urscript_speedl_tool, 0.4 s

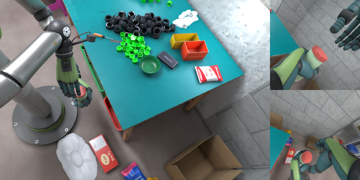R -166 708 339, 1 100 0, 18 -1 -98, 76, tips 15 1 124, 21 92 125, 4 92 125, -12 93 122, -27 93 108. L -168 830 295, -13 11 -99, -99 4 13, 5, tips 16 -33 121, 21 -59 122, 5 -48 121, -12 -53 120, -27 -69 108. Camera 953, 9 91 41, 99 -10 0

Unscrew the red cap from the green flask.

speedl(in_tool([0.010, 0.009, 0.114, 0.00, 0.00, 0.00]), a=5) # right
rq_move(70) # right
set_thumb([0.000, 0.011, 0.000]) # right
set_index([0.000, -0.008, 0.000]) # right
set_middle([0.000, -0.007, 0.000]) # right
set_ring([0.000, -0.005, 0.000]) # right
set_little([0.000, -0.011, 0.003]) # right
speedl(in_tool([-0.001, -0.001, 0.002, 0.00, 0.01, 0.00]), a=5) # left
rq_move(255) # left
set_thumb([0.000, 0.000, 0.000]) # left
set_index([0.000, 0.000, 0.000]) # left
set_middle([0.000, 0.000, 0.000]) # left
set_ring([0.000, 0.000, 0.000]) # left
set_little([0.000, 0.000, 0.000]) # left
